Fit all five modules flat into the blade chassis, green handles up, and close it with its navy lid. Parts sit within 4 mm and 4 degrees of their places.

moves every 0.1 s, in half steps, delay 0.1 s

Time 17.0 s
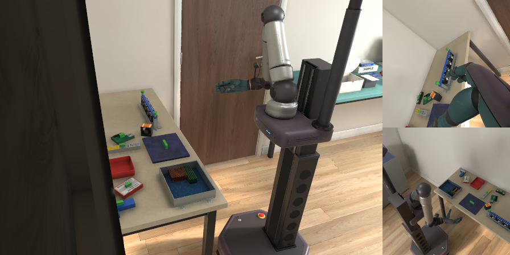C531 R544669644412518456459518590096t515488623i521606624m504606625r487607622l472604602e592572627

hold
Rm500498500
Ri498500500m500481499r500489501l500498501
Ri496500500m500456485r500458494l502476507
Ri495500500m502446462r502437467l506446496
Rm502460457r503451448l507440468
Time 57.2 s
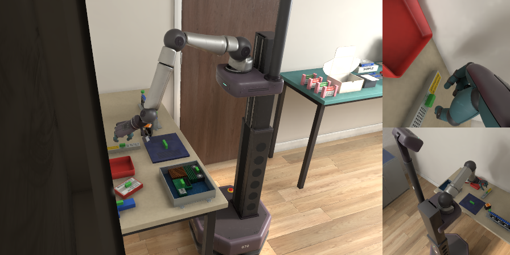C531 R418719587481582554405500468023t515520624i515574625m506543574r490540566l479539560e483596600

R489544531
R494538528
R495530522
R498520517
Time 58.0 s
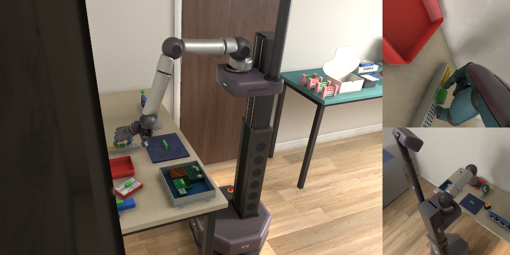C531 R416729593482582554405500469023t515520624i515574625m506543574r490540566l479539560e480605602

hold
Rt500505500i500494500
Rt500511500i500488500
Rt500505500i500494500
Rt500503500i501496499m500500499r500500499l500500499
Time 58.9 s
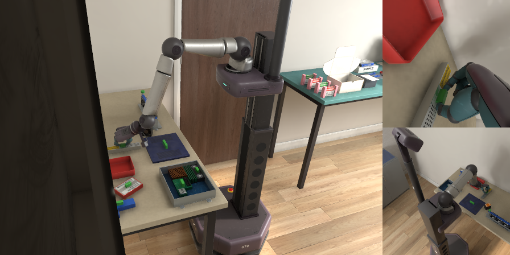C531 R416730594482582554405500469014t515526624i515567625m507543571r490540563l479539557e480606602

R506446498498496501500m500500497r500500497l501500498
R522416480498482501500m500500497r500500497l500500498
R548402457499466498500m500500497r500500497l500500498e521394504
R580410427500448500500e527398499
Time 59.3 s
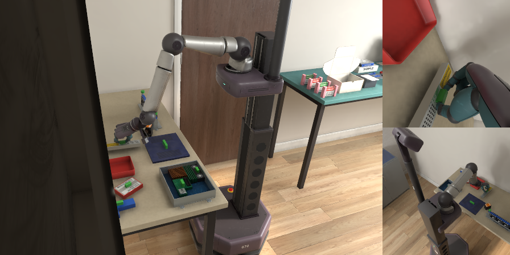C531 R418721592479582552407499463013t516527624i515567625m507543567r491540559l479539554e482594603

R602432404500436500500m500500497r499501498l500501498
R617458390500426500500
R620474384499420498500
R623486385499416498500t500512497m500501499r500502499l500501499e509480498
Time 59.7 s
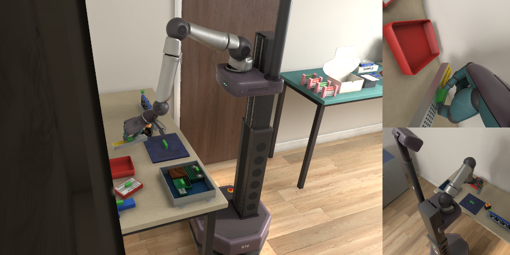C531 R431710578463582543423499436013t516527624i515567625m507543564r490540557l479540552e486583602

R623492385499414498500e501492504
R621496386500412500500e498502501
R620498384500412500500e497508500
R620500384500414500500
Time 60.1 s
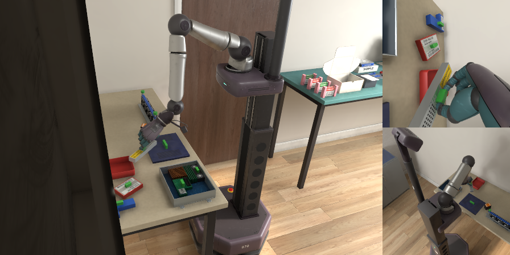C531 R451709557447582521463500407014t516527624i515567625m507544563r490542556l478541551e487580601

R619502386499418498500
R612510391499426498500
R601522399499436498500
R579538422500450500500
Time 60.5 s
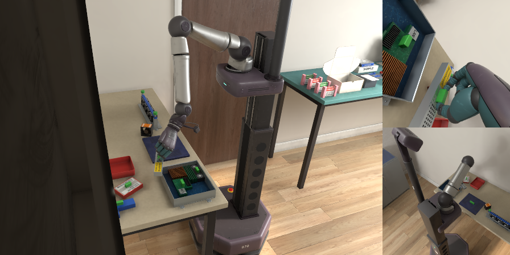C531 R471709537444583494510500400014t516527624i515567625m507544563r490542556l478541551e488583599

R553546448498464501500
R526536475498480501500
R511518491
R503504500499496498500
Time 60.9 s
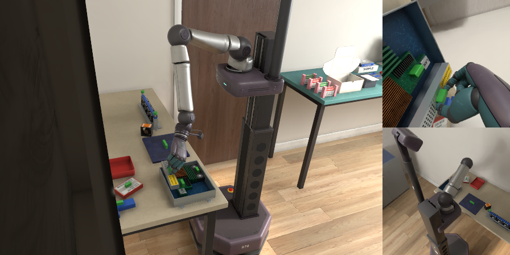C531 R482716525447582481534500406014t516527624i515567625m507544563r490542556l478541551e487591595

hold
R501498502
hold
R501498502
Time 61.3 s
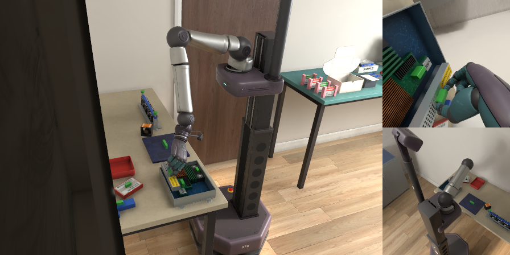C531 R482717525447583480536500407014t516527624i515567625m507544563r490542556l478541551e486592596

R500502503500498500500e493508508
R498506501500496500500e490516510
R498508501
R500510503
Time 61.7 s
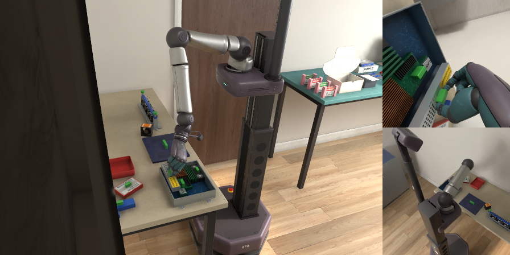C531 R482718524448583479537500407014t516527624i515567625m507544563r490542556l478541551e485594597

R501510502
R501510504
R500510503
R498510504
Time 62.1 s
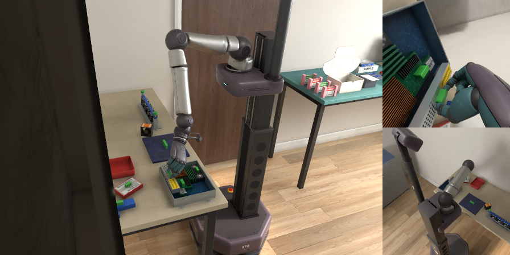C531 R482720524448583479537500407014t516527624i515567625m507544563r490542556l478541551e484596597

R498512504
R498512504
R498512504
R500510503
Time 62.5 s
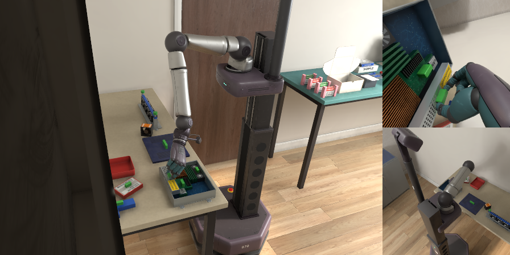C531 R481722525448583479537500407014t516527624i515567625m507544563r490542556l478541551e484598597

R501510504
R502510503
R502510503t499512497m500501499r500501499l500501500
R501510502
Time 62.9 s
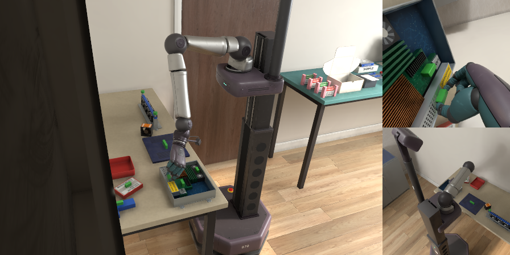C531 R481724525448583479537500407014t516527624i515567625m507544563r490542556l478541551e484600597

R501512502
R501512502
R501512502
R501510502
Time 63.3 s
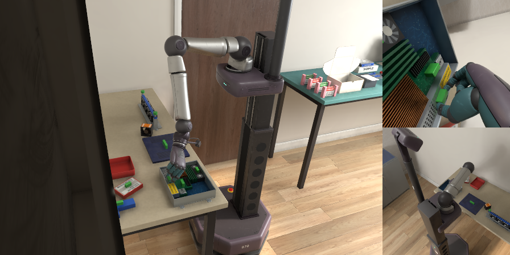C531 R481727525448583479537500407014t515527624i515567625m507545562r490543556l478542551e484603596

R502510503
R502508503
hold
R501498502
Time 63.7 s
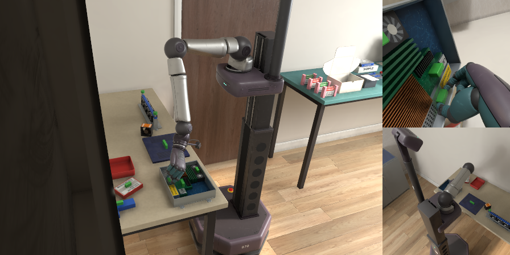C531 R481729525448583479537500407014t515527624i515567625m507545562r490543556l478542551e483604596

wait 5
Ri502489497
Rt500506499i501495499
Rt500499500i500501500
Rt500497500i500502500
Rt500496500i500504500
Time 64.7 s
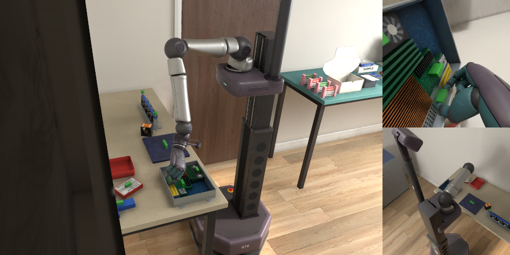C531 R481729525448583479537500407016t515526624i515568625m507545562r490543556l478542551e483604596

Rt500496500
Rm500499502r500499502l500499501
Ri500502500m500498507r500498504l501498503
Rt500499500m500499508r500499503l501498506
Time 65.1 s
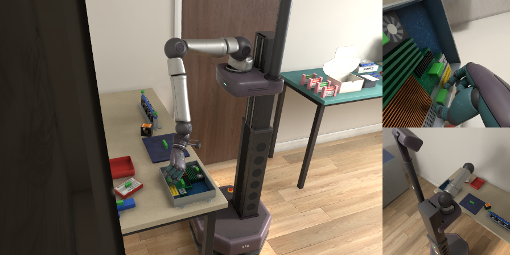C531 R481729525448583479537500407022t515522624i515572625m507544564r490542557l478541552e483604596

R502488503m500499507r500499506l500499504
R501470502m499500505l500500502
R501444502r500500504l500500502
R501422502r500500502
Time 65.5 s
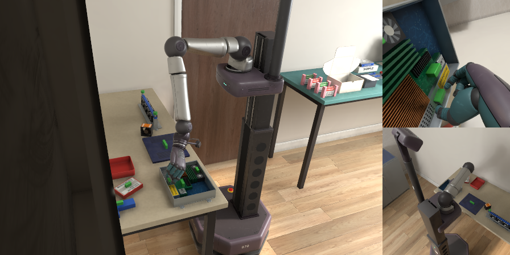C531 R481726525448583479537500407022t515521624i515573625m506543573r490541563l478540556e484603596

R502414503m500500501r500500502
R502424503l501500501
R502448503r500499501
R500472503l500500501
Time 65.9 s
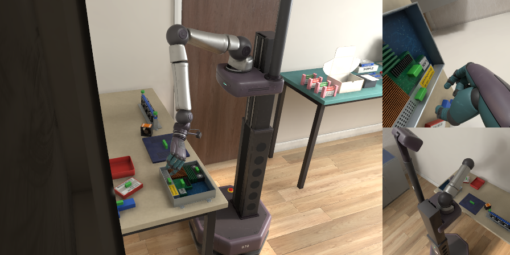C531 R481713525448583479537499407022t515521624i515573625m506543574r490541565l479540558e485590597

Rl500499501
hold
hold
hold
B500505500
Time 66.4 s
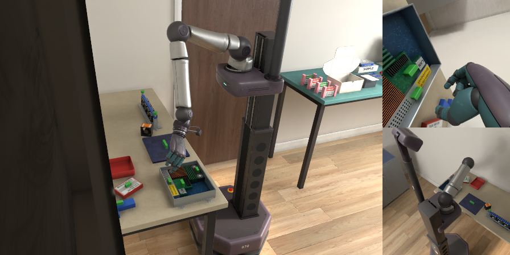C531 R481711525448583479537500407022t515521624i515573625m506543574r490540566l479539559e486587598

B499513500
B498523500
B497531500
B496539500
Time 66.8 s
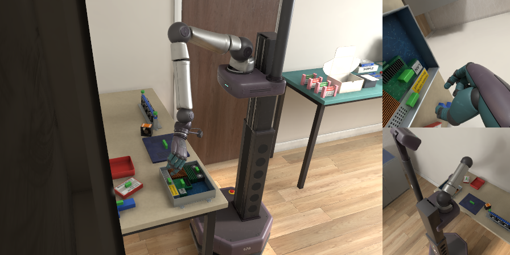C531 R483711519448583479537499407022t515521624i515573625m506543574r490540566l479539559e488587594

B496546500
B495553500
B495558500
B494561500
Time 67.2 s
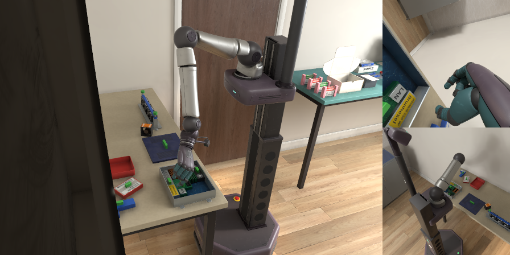C531 R490711500448583479537499407022t515521624i515573625m506543574r490540566l479539559e495587576

B494564500
B494566500
B494566500
B494565500
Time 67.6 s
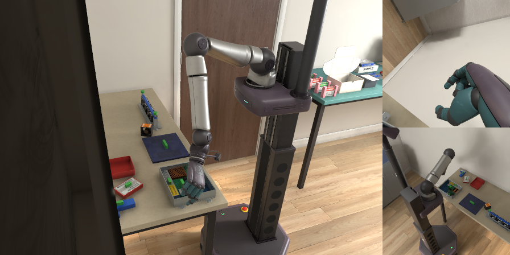C531 R500711474448583479537500407022t515521624i515573625m506543574r490540566l479539559e504587551

B494564500
B495561500
B495556500
B496550499
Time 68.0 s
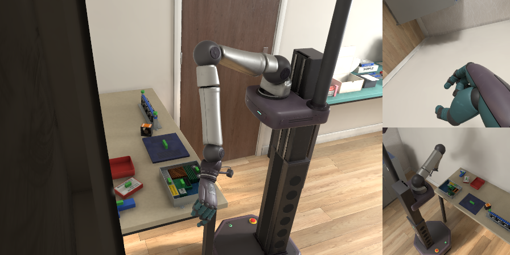C531 R510711449448583479537500407022t515521624i515573625m506543574r490540566l479539559e514587526

B496544499
B497537500
B497528500
R502498503 B498520500
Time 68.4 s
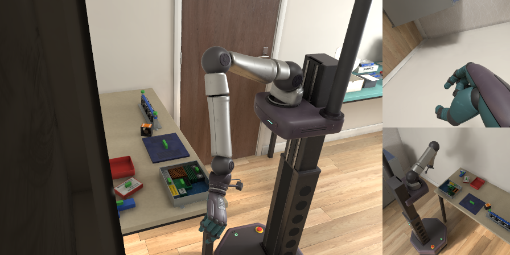C531 R516711433448583479537500407022t515521624i515573625m506543574r490540566l479539559e521587508

B499511500
hold
hold
hold
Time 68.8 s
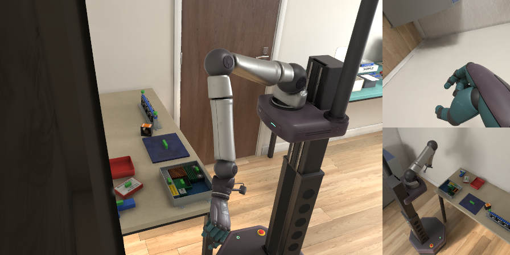C531 R518711429448583479537500407022t515521624i515573625m506543574r490540566l479539559e523587503

hold
hold
R490490516500504500500
R472482535500510500500
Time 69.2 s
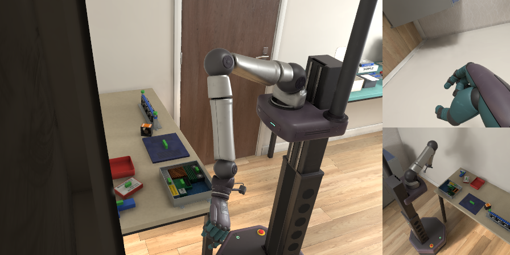C531 R518711429448583479537500407022t515521624i515573625m506543574r490540566l479539559e523587503

R446480563500518500500
R426486587500526500500
R411494604500534500500
R405498611500538500500
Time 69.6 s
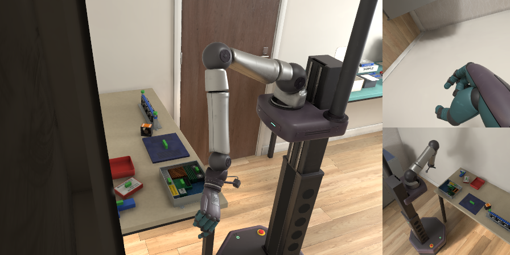C531 R508709440446583485527500404022t515521624i515573625m506543574r490540566l479539559e521584508

R400498615500542503500e483492559
R400498615501546502500e487490554
R398498616501548502500
R398498616501548502500
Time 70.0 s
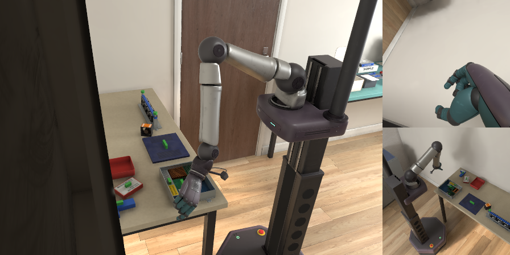C531 R491709459444583499502500400022t515521624i515573625m506543574r490540566l479539559e518582519

R398498616501548502500
R398498616501550502500
R397498618501550502500
R397498615498548501500e492506535
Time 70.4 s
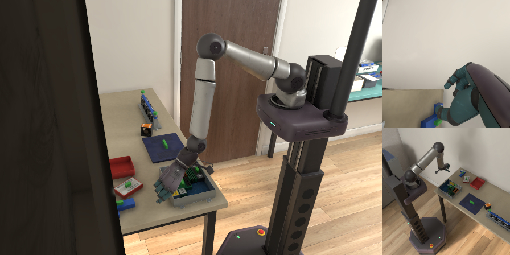C531 R471709482446582517470500405022t515521624i515573625m506543574r490540566l479539559e517581526

R395502616500546503500e490512536
R398506616501544502500
R403518613501540502500
R411530601500534500500
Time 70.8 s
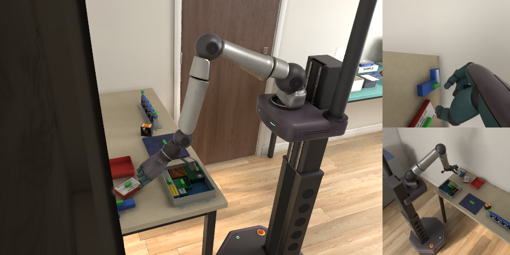C531 R456710499451582529449500414022t515521624i515573625m506543574r490540566l479539559e516582531

R433544576500526500500
R457550549500518500500
R480536526501512502500
R495518509
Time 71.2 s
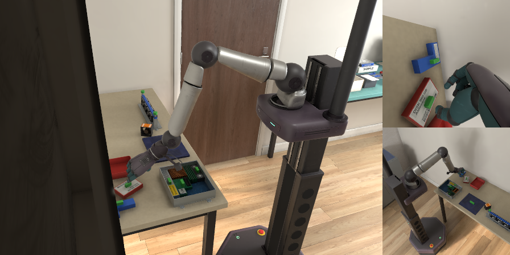C531 R444717512456582536437500423022t515521624i515573625m506543574r490540566l479539559e513590534

hold
hold
hold
R489516509
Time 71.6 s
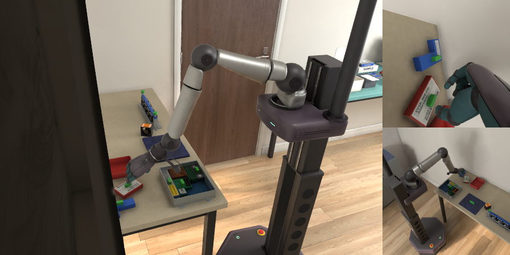C531 R444718512456582538435500424022t515521624i515573625m506543574r490540566l479539559e512593532

R480532516
R472544522
R473544524498502501500
R478538520
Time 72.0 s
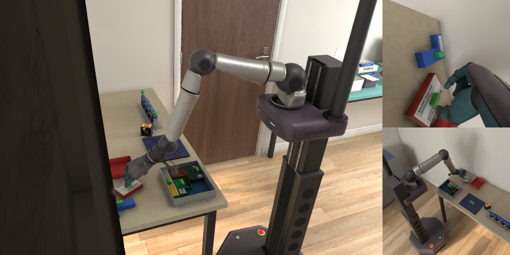C531 R440724515457582538435501424022t515521624i515573625m506543574r490540566l479539559e511597534

R484530515
R490522510
R493514508
hold
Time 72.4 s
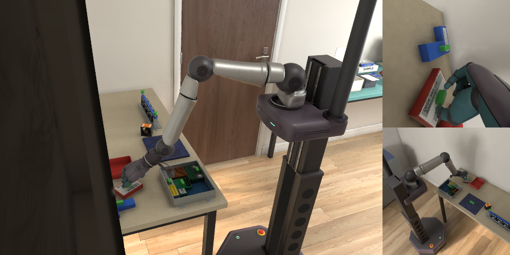C531 R437729517457582538434500425022t515521624i515573625m506543574r490540566l479539559e510604536

hold
hold
Rt500505500i500495500
Rt500511500i500489500
Rt500505500i500494500
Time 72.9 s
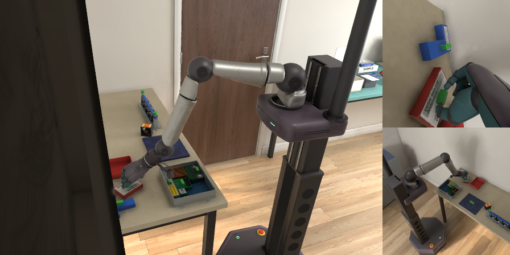C531 R437730517456582537434500425018t515524624i515571625m506543574r490540566l479539559e510606536

Rt501503499i501496499m500501500l500500499
Rt501508498i501492498m500500498r500500497l501501498
Rt501512497i501489497m500500497l501500497
R501494502m500500497r500500497l501501497
R501474502t501513497i502488497m500500497r500500497e501482507
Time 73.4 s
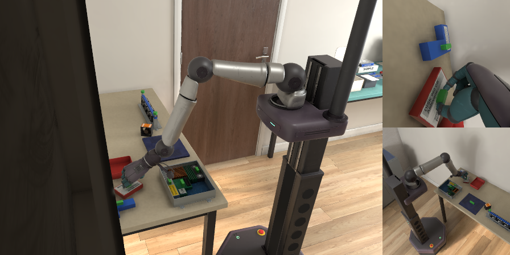C531 R437730517456582537434500424013t515527624i515567625m506543571r490540563l479539557e510606536

R507448502500498500500t501512497m500500497r500500497l500500498
R531416504500486500500m500500497r500500497l500500498
R564402503500472500500m500500497r500500497l500500498
R606410508500458500500
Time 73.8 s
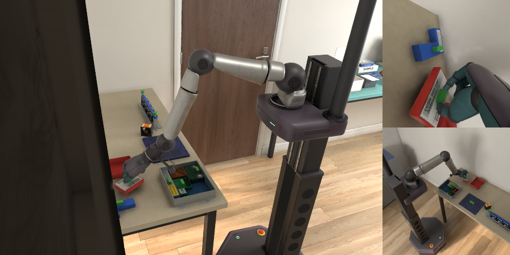C531 R439721517455582536438500422013t515527624i516567625m506543568r491540560l479540554e511599539

R639432508500448500500m500500497r500501498l500501498e533420616
R660456509500440500500
R669474507499434498500
R671486507499432498500m500501498r499501499l500501499
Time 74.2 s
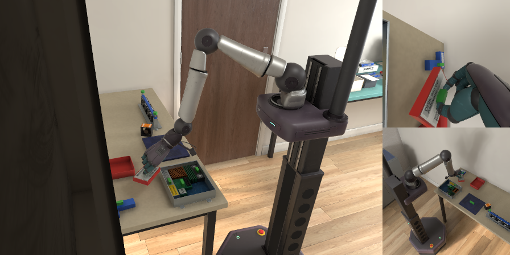C531 R461710518446581522463500407013t515527624i516567625m506543564r491540557l479541552e516584556

R674494507499432498500
R674498507497432500500e539502597
R673502509497434500500m500501500r500502499e533506581
R667512508499440498500e524514563
